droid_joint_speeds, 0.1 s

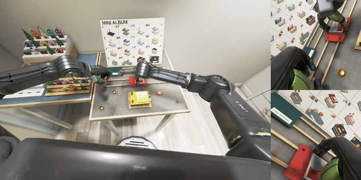R joints 67 15 -85 93 32 -76 71, 518 35 28, 2 0 -100, 98 18 2, 62, tips 15 9 125, 24 86 126, 6 86 125, -10 40 62, -21 40 55. L joints 70 69 -80 127 58 -57 37, 427 210 98, 0 0 -100, -88 47 0, 9, tips 18 -30 106, 18 -64 108, 6 -43 74, -10 -40 66, -21 -39 60. Torso joints 392. Base. Head 5 57. Camera 93 8 547, 55 5 -84, 9 -100 0

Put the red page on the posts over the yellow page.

[0.14, 0.04, 0.13, 0.23, 0.15, -0.26, -0.02, 0.51, 0.000, 0.000, 0.000, 0.000, 0.000, 0.000, 0.000, 0.000, 0.000, 0.001, 0.000, -0.019, 0.000, 0.000, 0.000, 0.00, 0.00, 0.00, 0.00, 0.00, 0.00, 0.00, 0.91, 0.000, 0.000, 0.000, 0.000, 0.000, 0.000, 0.000, 0.000, 0.000, 0.000, 0.000, 0.000, 0.000, 0.000, 0.000, 0.000, 0.000, 0.000, 0.00, 0.00, 0.00]
